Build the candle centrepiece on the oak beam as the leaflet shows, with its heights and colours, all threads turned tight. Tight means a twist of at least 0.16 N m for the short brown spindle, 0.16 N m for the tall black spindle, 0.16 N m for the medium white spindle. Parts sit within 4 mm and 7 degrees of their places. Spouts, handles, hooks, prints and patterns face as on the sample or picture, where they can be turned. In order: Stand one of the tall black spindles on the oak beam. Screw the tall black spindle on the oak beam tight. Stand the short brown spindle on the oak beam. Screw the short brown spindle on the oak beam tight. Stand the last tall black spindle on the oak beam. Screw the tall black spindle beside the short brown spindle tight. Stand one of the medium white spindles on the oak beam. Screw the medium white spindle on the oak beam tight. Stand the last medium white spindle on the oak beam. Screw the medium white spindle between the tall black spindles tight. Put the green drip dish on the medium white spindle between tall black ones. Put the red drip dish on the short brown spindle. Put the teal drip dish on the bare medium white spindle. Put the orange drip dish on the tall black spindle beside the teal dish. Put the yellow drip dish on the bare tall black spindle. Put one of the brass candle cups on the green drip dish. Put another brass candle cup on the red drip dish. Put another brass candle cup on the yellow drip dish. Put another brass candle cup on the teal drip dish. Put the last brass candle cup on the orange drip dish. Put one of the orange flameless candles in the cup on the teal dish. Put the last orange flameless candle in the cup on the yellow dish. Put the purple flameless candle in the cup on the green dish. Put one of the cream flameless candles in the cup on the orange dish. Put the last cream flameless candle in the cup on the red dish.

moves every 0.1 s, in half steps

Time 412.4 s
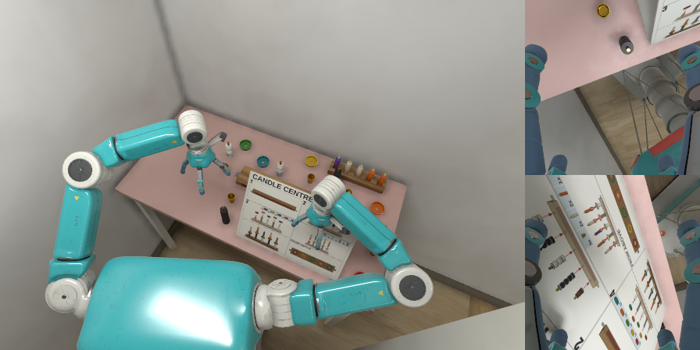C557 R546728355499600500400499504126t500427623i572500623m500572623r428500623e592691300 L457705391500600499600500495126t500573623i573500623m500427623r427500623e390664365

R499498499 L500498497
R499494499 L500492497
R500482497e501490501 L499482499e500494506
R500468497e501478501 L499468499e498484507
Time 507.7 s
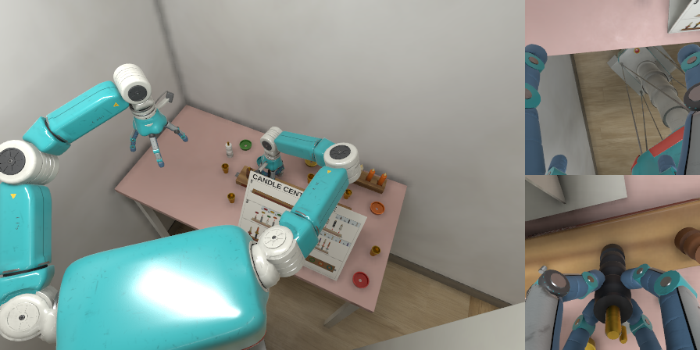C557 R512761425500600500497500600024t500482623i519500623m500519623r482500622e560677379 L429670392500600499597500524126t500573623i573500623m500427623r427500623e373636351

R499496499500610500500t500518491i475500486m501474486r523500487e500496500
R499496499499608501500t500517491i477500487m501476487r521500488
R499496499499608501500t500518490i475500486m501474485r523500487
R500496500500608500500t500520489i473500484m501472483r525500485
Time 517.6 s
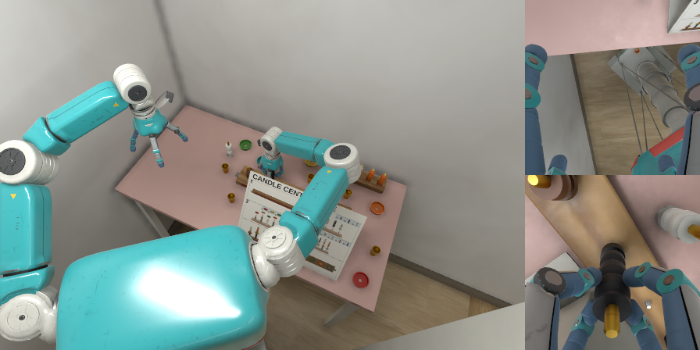C557 R512761425500600500597500476029t500478623i521500623m500521624r479500624e560677379 L429670392500600499597500524126t500573623i573500623m500427623r427500623e373637351

R501496499501396501500i506500500m500505500r495500500
R501498499501392501500t500498500i503500500e499498501
R501498499500392500500r499500500
R499496499500394500500
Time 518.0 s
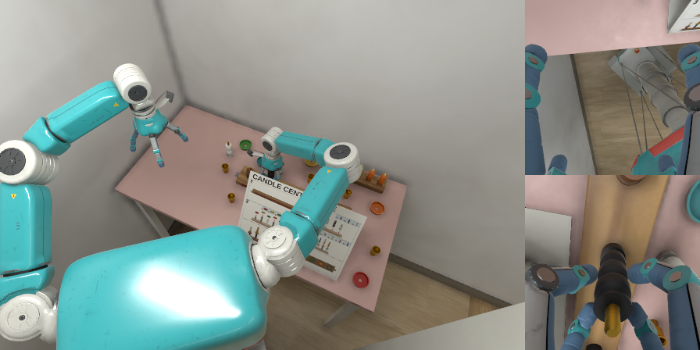C557 R512761425499600500586500551038t500474623i526500623m500525623r474500623e560677379 L429670392500600499597500524126t500573623i573500623m500427623r427500623e373636351

R499498499501394501500i500500501
R501498499501394501500e499498501
R501496499503394500500
R499496499503394500500
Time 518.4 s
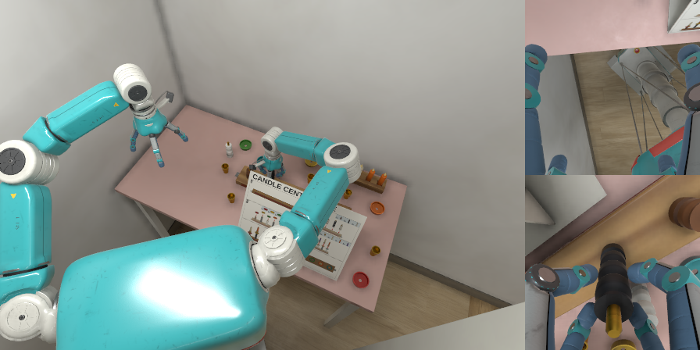C557 R512761425499600500514500599038t500475623i526500623m500526623r475500623e560677379 L429670392500600499597500524126t500573623i573500623m500427623r427500623e373636351

R500498497500394500500
R501498499500392500500
R501498499500392500500e500496500
R500496497500394500500
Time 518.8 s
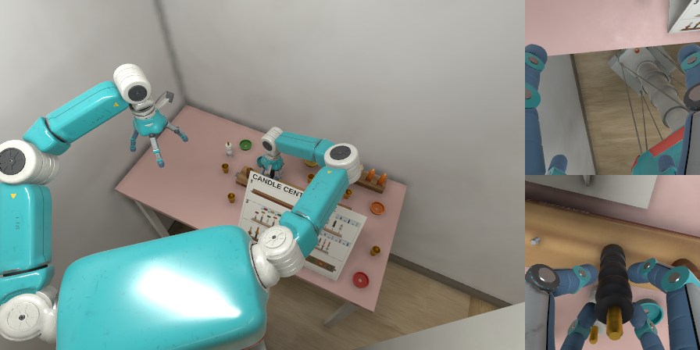C557 R512762425499600500438500579038t500475623i526500624m500526623r475500623e560678379 L429670392500600499597500524126t500573623i573500623m500427623r427500623e373637351

R499494499503394500500
R501498499501394501500
R501498499500392500500e500498500
R499498499500392500500
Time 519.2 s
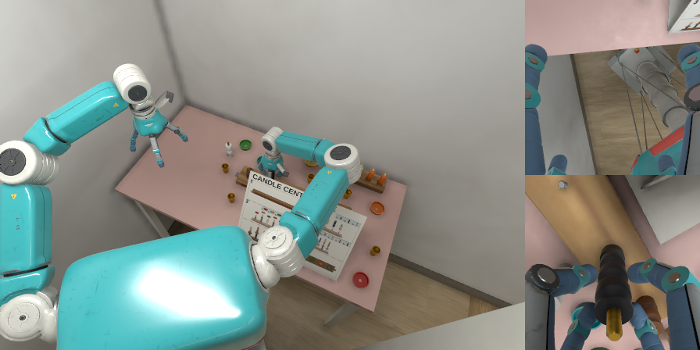C557 R512762425500600500401500511038t500475623i526500624m500526623r474500623e560678379 L429670392500600499597500524126t500573623i573500623m500427623r427500623e373637351

R499496499501394501500
R501498499501394501500e501500499
R501498499503394500500
R500498497503392500500
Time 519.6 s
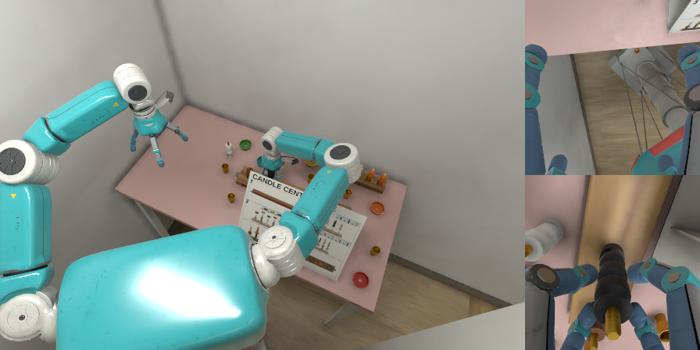C557 R512761425499600500417499445038t500475623i526500624m500526623r474500623e560678379 L429670392500600499597500524126t500573623i573500623m500427623r427500623e373636351

R500498497500392500500e500498500
R501496499500394500500
R500496500503392500500
R500496497501392501500
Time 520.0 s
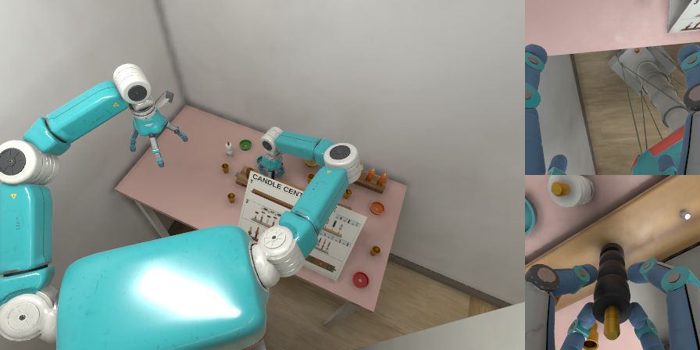C557 R512761425500600500492500400038t500475623i526500624m500526623r474500623e560678379 L429670392500600499597500524126t500573623i573500623m500427623r427500623e373637351

R500496497500392500500e500496500
R501498499500400500500
R500498500501438501500
hold
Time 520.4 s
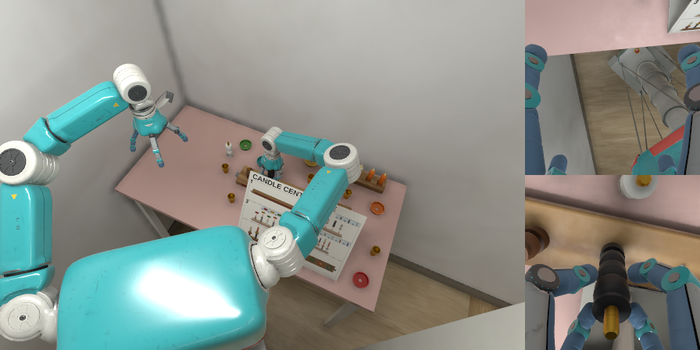C557 R512761425500600499553500415038t500475623i526500624m500526623r474500623e560678379 L429670392500600499597500524126t500573623i573500623m500427623r427500623e373637351

R501496499500496500500
hold
hold
R500498497500502500500t500503501i495500500m500495500r504500500
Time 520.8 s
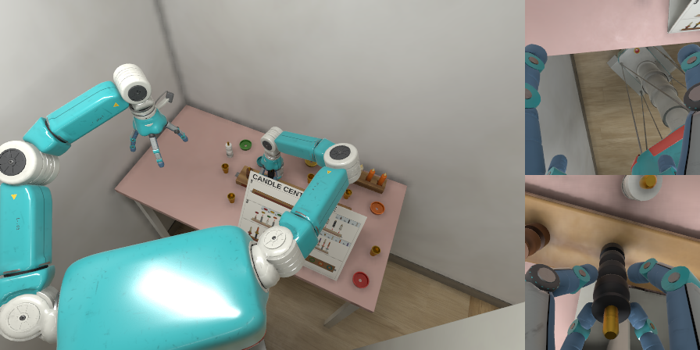C557 R512761425499600499557500418038t500475623i526500624m500526623r474500623e560678379 L429670392500600499597500524126t500573623i573500623m500427623r427500623e373637351

R500498497500504500500t500504501i494500500r505500500
R500498497500514500500t500504500i494500500m500494500
R501496499500528500500t500506500i494500500m500494500r505500500
R500496500500558500500t500506500i494500500m500494500r505500500
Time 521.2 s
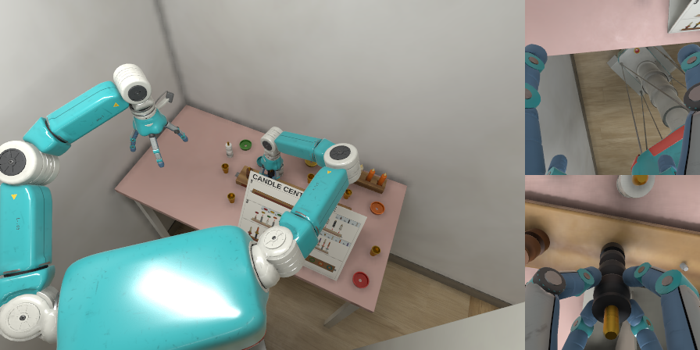C557 R512761425499600499548500412028t500479623i521500624m500520624r479500623e560678379 L429670392500600499597500524126t500573623i573500623m500427623r427500623e373637351

R500498497500590500500t500501500i497500499m500498500r501500500e500496500
R500498497500604500500t500507496i487500494m500487494r512500495
R500498497499606499500t500515491i477500486m500477486r522500487
R500498500499606499500t500521488i471500481m500471481r529500482
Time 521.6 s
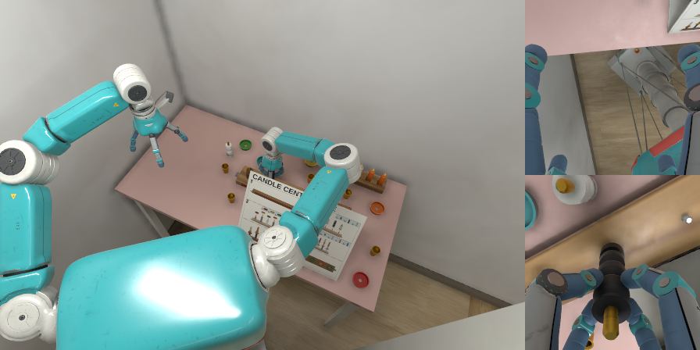C557 R512762425499600500477500403025t500481623i518500623m500518623r481500623e560678379 L429670392500600499597500524126t500573623i573500623m500427623r427500623e373637351

R500496500500606500500e500496500
R501496499500608500500t500519489r527500483
R501496499499610499500
R501496499499608499500
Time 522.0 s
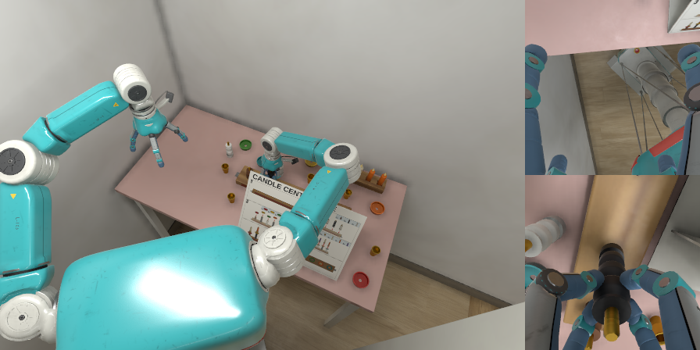C557 R512762425499600500420499440024t500481622i518500623m500518623r481500622e560678379 L429670392500600499597500524126t500573623i573500623m500427623r427500623e373636351

R501496499500608500500
R501496499500606500500e499494501
R501496499499608499500
R501496499499608499500
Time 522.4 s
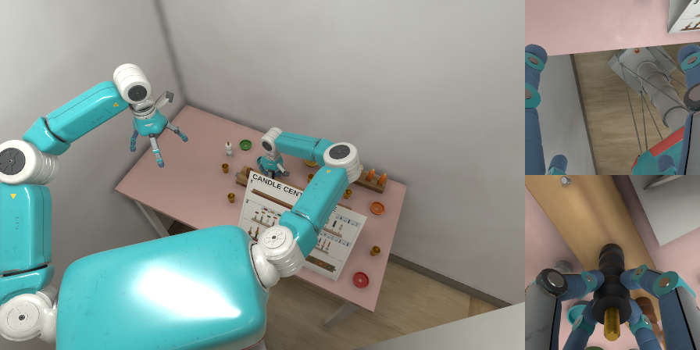C557 R512762425500600500403500526024t500481622i518500623m500518623r481500622e560677379 L429670392500600499597500524126t500573623i573500623m500427623r427500623e373636351

R501496499500608500500
R503496497500608500500
R503496497500608500500e499496501
R503496497497606500500
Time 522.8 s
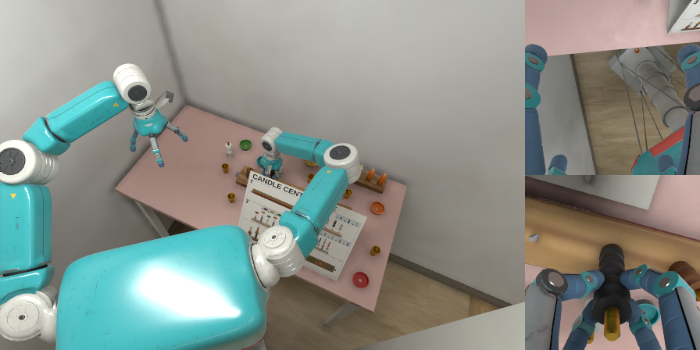C557 R512762425500600500452499588024t500481622i518500623m500518623r481500622e560678379 L429670392500600499597500524126t500573623i573500623m500427623r427500623e373636351

R503496497497606500500
R503496497500606500500
R503496497500608500500
R501496496499608499500e500496500
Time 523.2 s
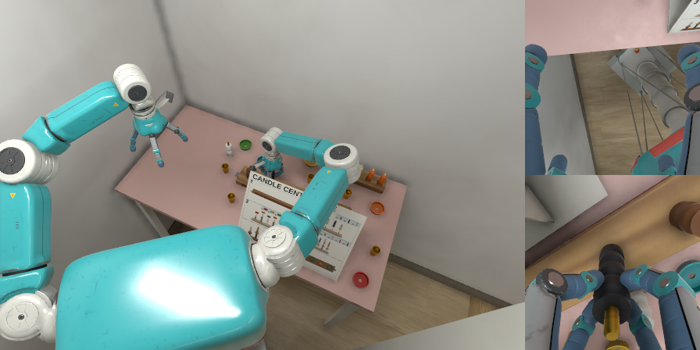C557 R512762425499600500519500598024t500481622i518500623m500518623r481500622e560678379 L429670392500600499597500524126t500573623i573500623m500427623r427500623e373636351

R501496496499606499500
R501496496499606501500
R501496496499604501500e499494501
R500496497500468500500
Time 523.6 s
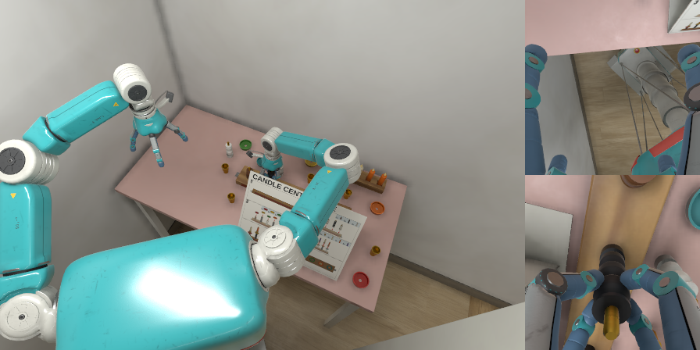C557 R512762425499600500588501548024t500481622i518500623m500518623r481500622e560677379 L429670392500600499597500524126t500573623i573500623m500427623r427500623e373636351

R500498497501426499500
hold
hold
hold
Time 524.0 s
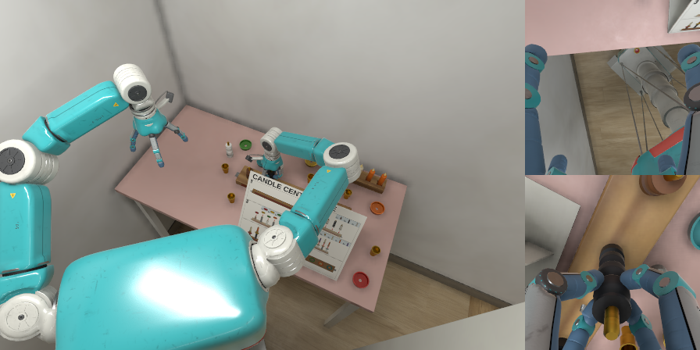C557 R512762425500600500568500573024t500481622i518500623m500518623r481500622e560677379 L429670392500600499597500524126t500573623i573500623m500427623r427500623e373636351

R500498497500516500500
R500498497500530500500
R500498497500522500500
hold
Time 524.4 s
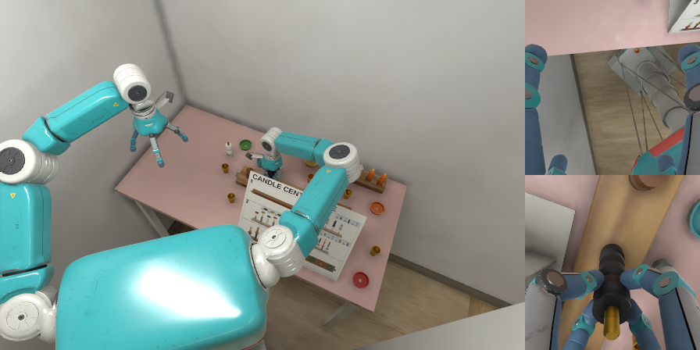C557 R512762425500600500577500564024t500481622i518500623m500518623r481500622e560677379 L429670392500600499597500524126t500573623i573500623m500427623r427500623e373636351

hold
R500496497500502500500t500514493i478500488m500478488r521500489
Rt500505498i492500497m500492497r507500497
Rt500499500i501500500m500501500r499500500
Rt500498500i502500500m500502500r498500500
Rt500497500i503500500m500503500r497500500
Rt500496500i503500500m500503500r496500500
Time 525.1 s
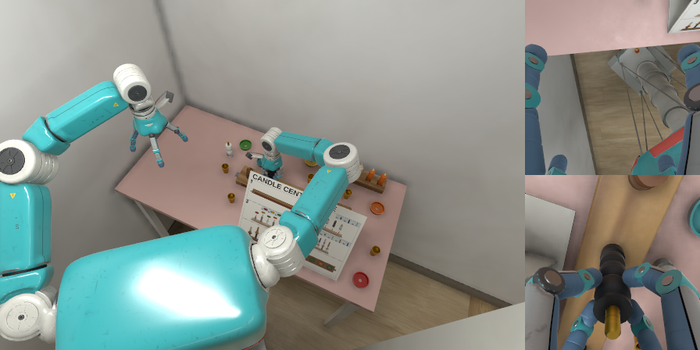C557 R512762425500600500578500563029t500479623i521500624m500521623r479500623e560677379 L429670392500600499597500524126t500573623i573500623m500427623r427500623e373636351

Rt500488500i514500499m500514499r488500500
Rt500488501i514500500m500514500r487500501
Rt500490501
Rt500495500r494500500
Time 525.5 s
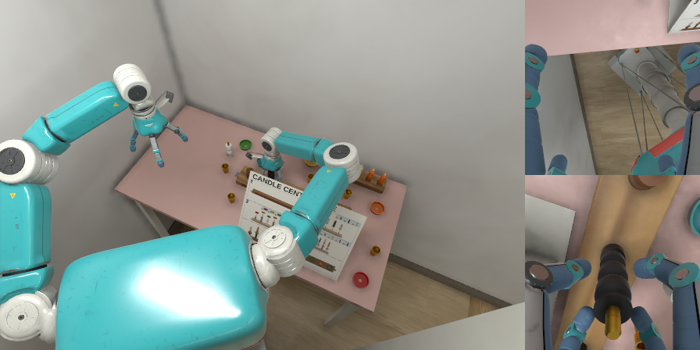C557 R512762425500600500578500563054t500467623i533500623m500533623r467500623e560677379 L429670392500600499597500524126t500573623i573500623m500427623r427500623e373636351

hold
hold
R501492499
R501470499
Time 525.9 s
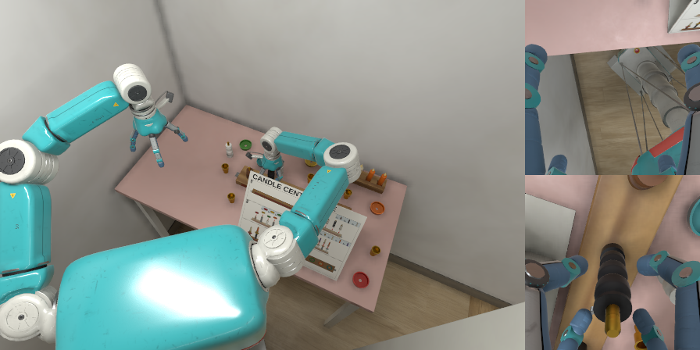C557 R512761425500600500578500563058t500464623i535500623m500535623r465500623e560677379 L429670392500600499597500524126t500573623i573500623m500427623r427500623e373636351

R501444499500498500500
R504430504500492500500
R509430514500484500500
R519450530500474500500
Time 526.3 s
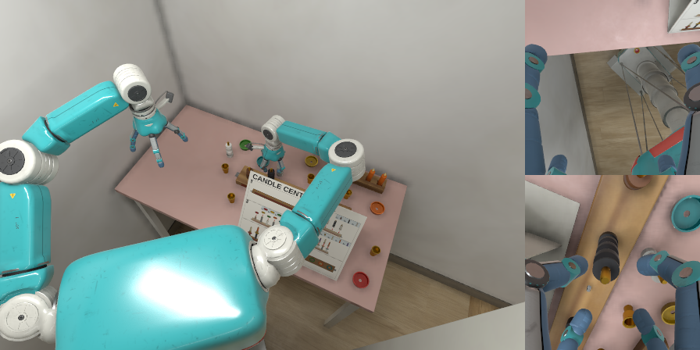C557 R513748427500600501574500567058t500464623i535500623m500535623r465500623e562671378 L429670392500600499597500524126t500573623i573500623m500427623r427500623e373636351

R524474544500468500500
R527490552500464500500
R529500553500462500500
R529514548500464500500
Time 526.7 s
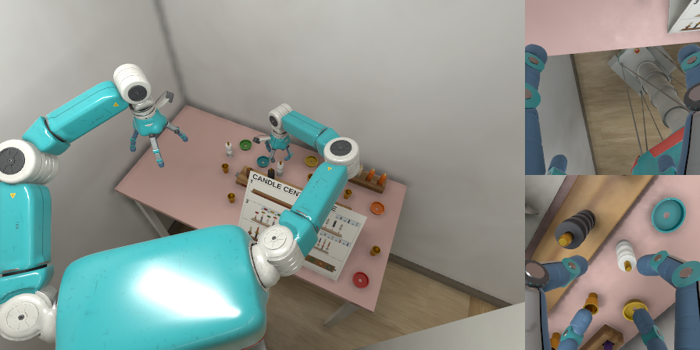C557 R519746439500600500551500586058t500464623i536500623m500535623r465500623e559672380 L429670392500600499597500524126t500573623i573500623m500427623r427500623e373636351

R524528541500464500500
R517542531500462500500
R513548521503464500500
R507546510503470500500
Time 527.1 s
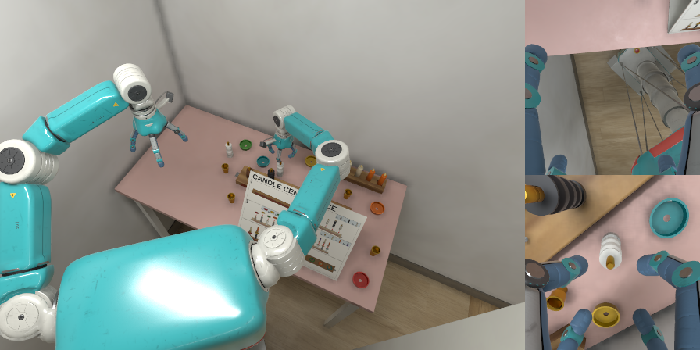C557 R523755445500600500529500596058t500464623i536500623m500535623r465500623e554679383 L429670392500600499597500524126t500573623i573500623m500427623r427500623e373636351

R503536503501476499500
R500520500500486500500
hold
hold
hold
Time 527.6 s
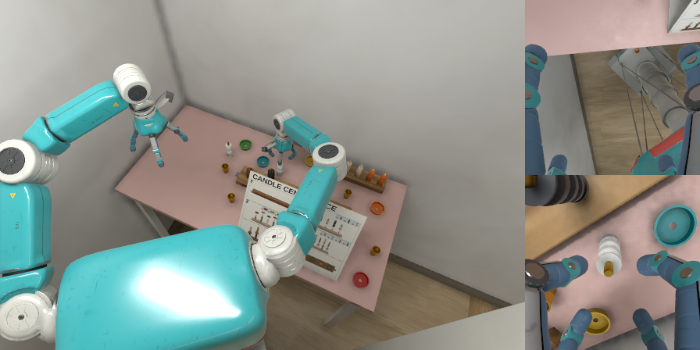C557 R523760446500600500518500598058t500464623i536500623m500535623r465500623e552682383 L429670392500600499597500524126t500573623i573500623m500427623r427500623e373636351

R500520494t500505500i494500500m500495500r505500500
R498544490
R498558490t500505500m500495500e492524500
R499558493t500505500i494500500m500495500r505500500
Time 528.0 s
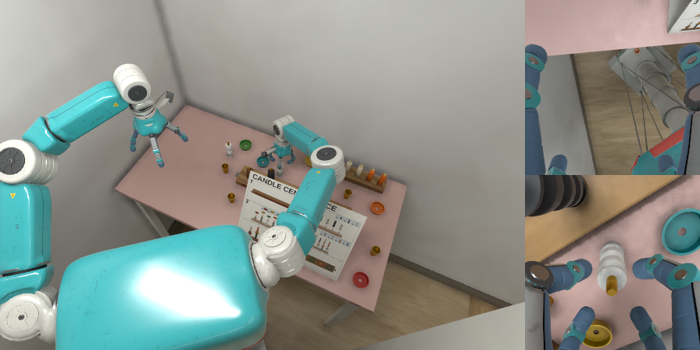C557 R523768444500600500518500598049t500469623i531500623m500531623r469500623e551686384 L429670392500600499597500524126t500573623i573500623m500427623r427500623e373636351

R497546497t500505500i494500500m500495500r504500500
R499532499t500505500i494500500m500495500r504500500
R501514499t500505500i494500500m500495500r504500500
Rt500505500i494500500m500495500r504500500
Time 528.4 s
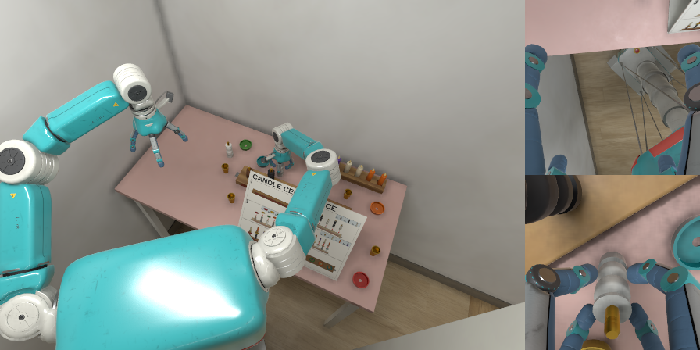C557 R522776444500600500518500598038t500475623i524500624m500526623r473500623e549691384 L429670392500600499597500524126t500573623i573500623m500427623r427500623e373636351

Rt500505500i494500500m500495500r504500500
Rt500505500i494500500m500495500r504500500
Rt500505500i494500499m500495500r504500500
Rt500505500i494500499m500495500r504500500
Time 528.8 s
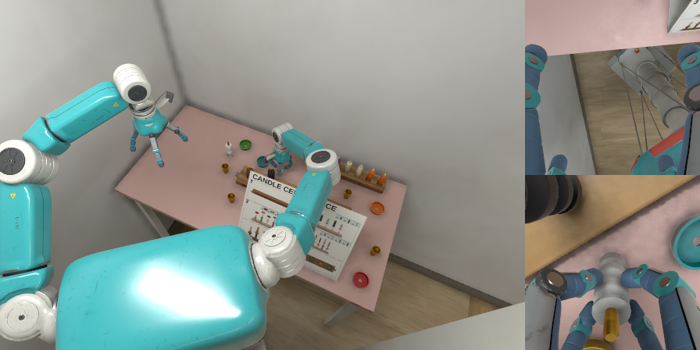C557 R523776444500600500518500598028t500480623i519500624m500521623r477500623e549691384 L429670392500600499597500524126t500573623i573500623m500427623r427500623e373636351

Rt500499500i499500499m500499499r502500500
Rt500508496i488500494m500488494r511500495
Rt500515491i477500487m500477487r521500489
Rt500521488i471500481m500471482r528500483
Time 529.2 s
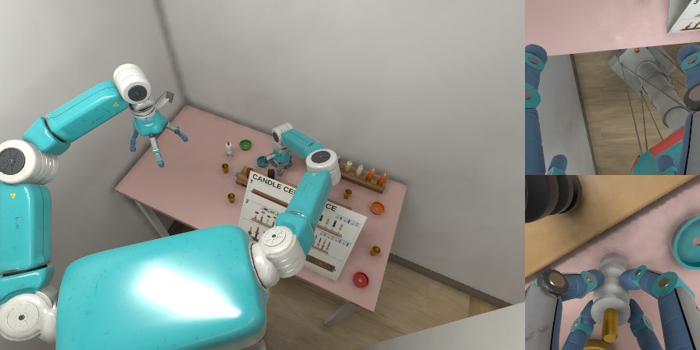C557 R523776444500600500518500598025t500482623i517500623m500520623r479500622e549691384 L429670392500600499597500524126t500573623i573500623m500427623r427500623e373636351

R501492499t500514493i479500489m500480490r519500491
R507470499501494499500m500480490
R518446498501486499500
R548438497500476500500
